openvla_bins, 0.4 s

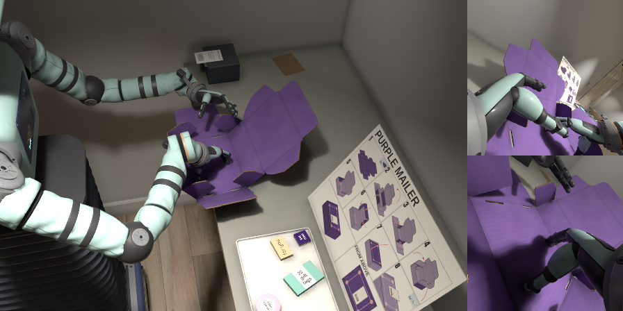R -61 39 1420, 3 64 76, 76 -51 40, 81, tips 14 -8 102, 18 89 104, 3 89 106. L -48 -122 1436, 10 75 -66, -99 9 -5, 81, tips 13 11 103, 18 -86 105, 4 -90 105. Base. Camera 1956, 0 -66 -75

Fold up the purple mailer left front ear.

128 128 128 128 128 128 254 127 128 127 128 128 128 128 128 128 116 139 134 126 107 136 254 128 128 128 128 128 128 128 128 128 128 128 128
